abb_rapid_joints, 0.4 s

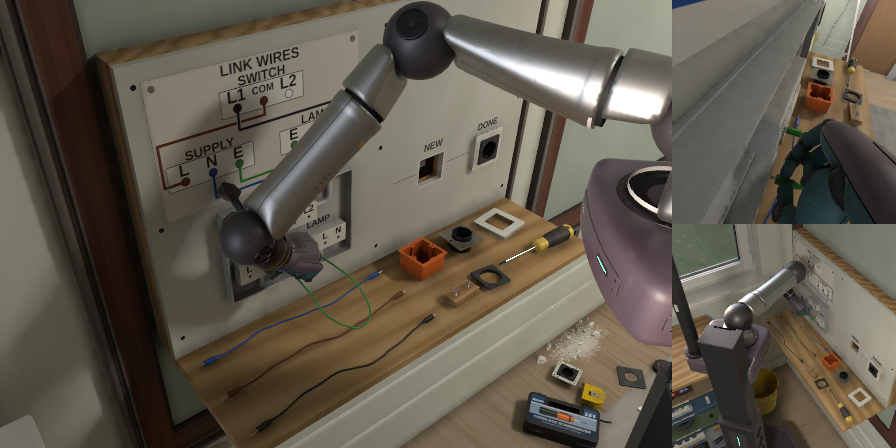R joints 24 86 43 70 89 -86 11, 583 -145 120, 30 -31 -90, -73 -68 0, 0, tips 15 37 106, 18 56 109, 7 45 62, -10 43 56, -22 42 51. Torso joints 956. Base. Camera 380 666 802, 11 -81 -57, -99 -14 0
MoveAbsJ [24.2,86.3,43.1,70.1,89.0,-85.9,11.1], vmax, fine, tool0;
g_MoveTo 0.0;
Set_thumb [15.0,36.6,106.3];
Set_index [18.4,55.6,109.0];
Set_middle [6.7,45.0,62.4];
Set_ring [-10.4,42.6,55.8];
Set_little [-21.9,41.7,50.9];
Set_torso [955.9];
Set_base [0.0,0.0,0.0];

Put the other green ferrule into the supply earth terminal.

MoveAbsJ [23.9,85.5,42.5,75.4,87.7,-85.5,14.9], vmax, fine, tool0;
g_MoveTo 6.6;
Set_thumb [16.4,31.9,106.1];
Set_index [17.4,62.2,108.2];
Set_middle [6.7,43.3,70.6];
Set_ring [-9.9,40.0,60.5];
Set_little [-20.9,39.1,55.0];
Set_base [0.1,-0.1,0.0];
